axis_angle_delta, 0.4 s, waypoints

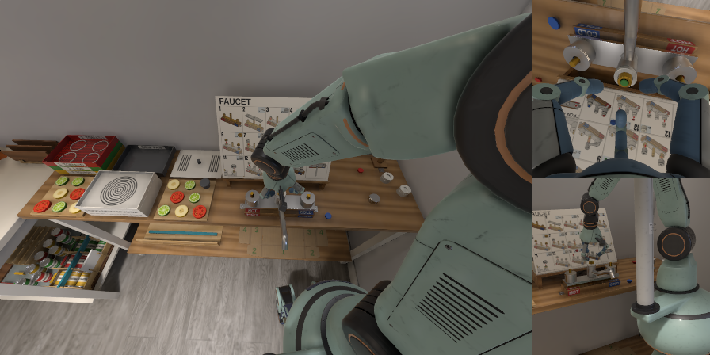R 359 114 159, 23 -17 -96, 53 85 -3, 55, tips 0 -35 136, 31 18 137, -30 17 136. Base. Camera 42 202 689, 56 -7 -82, -12 -99 0

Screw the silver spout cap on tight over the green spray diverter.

position: 0.0 0.0 0.1; rotation: -0.64 0.64 -0.43 0.1; gripper: 5.5; thumb: 0.0 -0.1 0.1; index: 0.0 0.0 0.0; middle: -0.1 0.1 0.1
base: 0.0 0.0 0.0
